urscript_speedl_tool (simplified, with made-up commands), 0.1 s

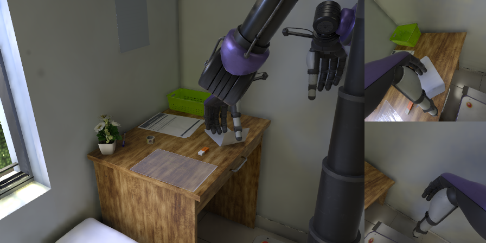R 546 429 1272, 0 100 0, 52 0 86, 118, tips 16 -21 214, 37 123 219, 7 123 219, -22 124 213, -48 128 191. L 202 644 1309, 10 97 -20, 34 -22 -91, 145, tips 16 21 214, 37 -150 219, 7 -150 219, -22 -151 213, -48 -155 191. Camera 1445, -1 41 91, 100 2 0

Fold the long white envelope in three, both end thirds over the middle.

right: speedl(in_tool([0.000, 0.000, 0.000, 0.00, 0.00, 0.00]), a=5)
right: rq_move(76)
right: set_thumb([0.000, 0.000, 0.000])
right: set_index([0.000, 0.000, 0.000])
right: set_middle([0.000, 0.000, 0.000])
right: set_ring([0.000, 0.000, 0.000])
right: set_little([0.000, 0.000, 0.000])
left: speedl(in_tool([0.002, -0.015, 0.043, -0.08, 0.02, -0.02]), a=5)
left: rq_move(34)
left: set_thumb([0.000, 0.000, 0.000])
left: set_index([0.000, 0.000, 0.000])
left: set_middle([0.000, 0.000, 0.000])
left: set_ring([0.000, 0.000, 0.000])
left: set_little([0.000, 0.000, 0.000])
